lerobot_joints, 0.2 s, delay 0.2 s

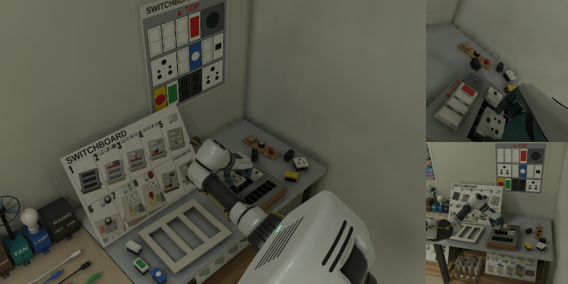R joints 35 34 55 -16 -90 85, 448 -643 96, -2 -10 -99, -25 -96 10, 24, tips 15 20 124, 15 73 125, 7 45 63, -10 43 56, -22 42 51. Torso joints 368. Base. Camera -24 244 1051, 42 -66 -63, -84 -54 0
{"j1.pos": 35.4, "j2.pos": 33.6, "j3.pos": 55.3, "j4.pos": -15.5, "j5.pos": -90.0, "j6.pos": 84.9, "grip.pos": 25, "thumb_x.pos": 15.4, "thumb_y.pos": 19.6, "thumb_z.pos": 124.4, "index_x.pos": 15.3, "index_y.pos": 72.8, "index_z.pos": 125.1, "middle_x.pos": 6.6, "middle_y.pos": 44.9, "middle_z.pos": 62.9, "ring_x.pos": -10.0, "ring_y.pos": 42.5, "ring_z.pos": 56.1, "little_x.pos": -21.7, "little_y.pos": 41.6, "little_z.pos": 51.1, "t1.pos": 368.2, "forward.pos": 0.0, "left.pos": 0.0, "turn_left.pos": 0.0}

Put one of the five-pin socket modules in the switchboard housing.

{"j1.pos": 35.3, "j2.pos": 33.4, "j3.pos": 54.8, "j4.pos": -15.7, "j5.pos": -89.4, "j6.pos": 85.1, "grip.pos": 9, "thumb_x.pos": 17.4, "thumb_y.pos": 46.0, "thumb_z.pos": 117.3, "index_x.pos": 18.2, "index_y.pos": 49.5, "index_z.pos": 118.3, "middle_x.pos": 6.6, "middle_y.pos": 45.0, "middle_z.pos": 62.9, "ring_x.pos": -10.0, "ring_y.pos": 42.1, "ring_z.pos": 56.3, "little_x.pos": -21.1, "little_y.pos": 40.8, "little_z.pos": 51.3, "t1.pos": 368.2, "forward.pos": 0.0, "left.pos": 0.1, "turn_left.pos": 0.0}
